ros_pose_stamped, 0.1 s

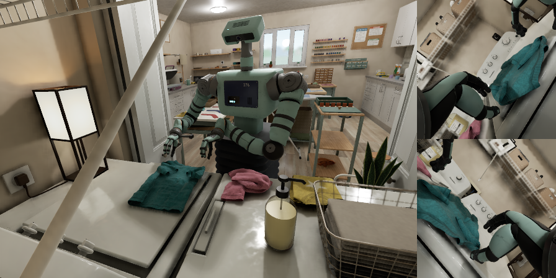R 393 -227 64, 58 17 -79, 73 33 60, 52, tips 13 7 104, 18 71 105, 3 72 105. L 336 -46 68, 55 16 -82, -83 1 -55, 33, tips 13 -17 104, 18 -62 105, 3 -63 105. Base. Camera 1011 471 470, -75 -56 -35, -58 82 -6
right_pose: {position: {x: 0.3925, y: -0.2266, z: 0.0640}, orientation: {x: 0.526, y: 0.788, z: 0.247, w: 0.205}}
right_gripper: {position: 0.0520}
right_thumb: {thumb_x: 0.0128, thumb_y: 0.0069, thumb_z: 0.1043}
right_index: {index_x: 0.0176, index_y: 0.0712, index_z: 0.1055}
right_middle: {middle_x: 0.0034, middle_y: 0.0720, middle_z: 0.1050}
left_pose: {position: {x: 0.3359, y: -0.0463, z: 0.0677}, orientation: {x: -0.688, y: 0.662, z: -0.146, w: 0.260}}
left_gripper: {position: 0.0330}
left_thumb: {thumb_x: 0.0127, thumb_y: -0.0167, thumb_z: 0.1042}
left_index: {index_x: 0.0178, index_y: -0.0621, index_z: 0.1052}
left_middle: {middle_x: 0.0034, middle_y: -0.0626, middle_z: 0.1052}
base: {forward: 0.0000, left: 0.0000, turn_left: 0.000}

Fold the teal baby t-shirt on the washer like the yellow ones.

right_pose: {position: {x: 0.3951, y: -0.2240, z: 0.0736}, orientation: {x: 0.522, y: 0.785, z: 0.258, w: 0.212}}
right_gripper: {position: 0.0526}
right_thumb: {thumb_x: 0.0129, thumb_y: 0.0062, thumb_z: 0.1042}
right_index: {index_x: 0.0176, index_y: 0.0715, index_z: 0.1055}
right_middle: {middle_x: 0.0035, middle_y: 0.0724, middle_z: 0.1050}
left_pose: {position: {x: 0.3366, y: -0.0448, z: 0.0796}, orientation: {x: -0.678, y: 0.674, z: -0.138, w: 0.257}}
left_gripper: {position: 0.0329}
left_thumb: {thumb_x: 0.0129, thumb_y: -0.0164, thumb_z: 0.1042}
left_index: {index_x: 0.0178, index_y: -0.0618, index_z: 0.1052}
left_middle: {middle_x: 0.0034, middle_y: -0.0627, middle_z: 0.1051}
